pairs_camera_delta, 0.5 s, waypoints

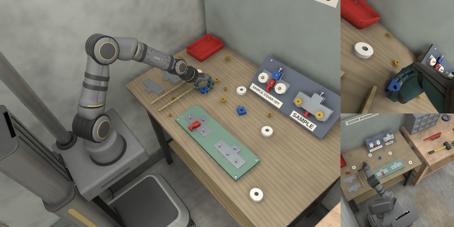R 153 -113 1193, 17 61 77, 94 -34 6, 25, tips 13 19 104, 17 56 105, 3 56 105. Base. Camera 891, -17 -61 -77

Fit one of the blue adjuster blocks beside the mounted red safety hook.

position x=-12 y=-29 z=-58 rotation rx=-1.2 ry=-5.7 rz=-5.4 grip=-15 thumb thumb_x=+2 thumb_y=+20 thumb_z=-6 index index_x=+0 index_y=-13 index_z=-4 middle middle_x=+0 middle_y=-7 middle_z=-3 | base forward=+0 left=+0 turn_left=+0.0
